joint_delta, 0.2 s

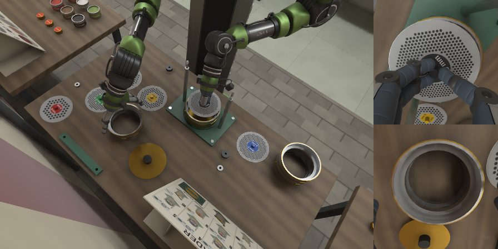R joints -11 -9 98 -24 -55 -141, 459 -187 85, 0 0 -100, -94 34 0, 126, tips 0 -85 139, 12 84 141, -12 84 141. L joints -47 -27 114 -33 -63 -120, 288 76 103, -1 0 -100, 100 6 -1, 4, tips 0 12 145, 12 -9 147, -12 -9 146. Torso joints 751. Base. Camera 788 147 851, -45 -12 -89, -35 93 6

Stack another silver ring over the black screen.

R499500500499499501500t500501500i500500500m500501500 L510509489497506501496t500497499i500503499m500502499 B500500500
